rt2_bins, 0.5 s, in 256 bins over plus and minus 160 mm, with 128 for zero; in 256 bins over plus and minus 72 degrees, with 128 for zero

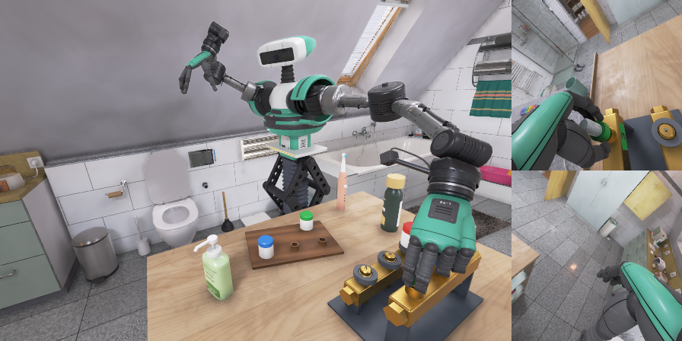R 429 31 1396, 0 0 -100, 100 0 0, 96, tips 15 -12 123, 21 106 124, 4 106 125, -13 107 122, -28 104 102. L 304 807 1075, 1 0 -100, -93 -37 -1, 34, tips 16 -23 124, 24 -71 126, 7 -71 126, -10 -41 58, -22 -42 52. Base. Camera 678 972 1393, -41 -85 -34, -89 46 -7

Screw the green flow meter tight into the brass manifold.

0 128 128 128 128 128 128 0 128 128 128 128 128 128 128 128 128 128 128 128 128 128 128 128 128 128 128 129 191 161 127 129 128 128 127 128 128 128 128 128 129 132 128 129 131 128 128 128
